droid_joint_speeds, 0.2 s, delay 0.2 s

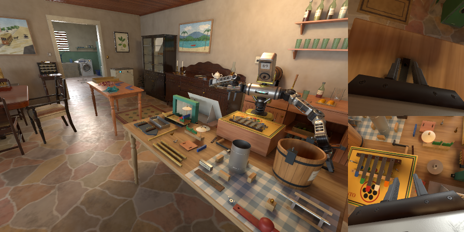R joints 101 58 -70 127 -96 92 57, 423 -184 320, 54 11 -84, 21 -98 0, 37. L joints 61 49 -65 49 -135 72 81, 540 571 20, 11 49 -87, 97 -23 0, 32. Torso joints 382. Base. Camera 1853 239 729, -74 -55 -39, -60 80 2

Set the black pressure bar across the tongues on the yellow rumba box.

[0.00, 0.00, 0.00, 0.00, 0.00, 0.00, 0.00, 0.66, 0.11, 0.24, 0.03, 0.71, 0.01, 0.50, 0.23, 0.68, 0.000, 0.000, 0.000, 0.00]
